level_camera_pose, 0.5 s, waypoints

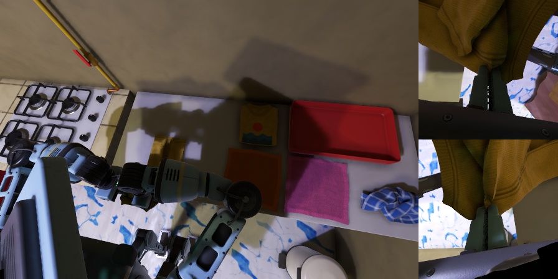R -277 720 51, -3 98 -18, 17 19 97, 3. L -410 731 75, -3 98 -19, -17 -20 -97, 4. Base. Camera 898, -10 93 35, 99 11 0
R431680263497598482517519597003 L397683269497598481483480403004 B500500500

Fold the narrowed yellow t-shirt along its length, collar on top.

R431672263493592461515540591003 L397674268493592460485460410004
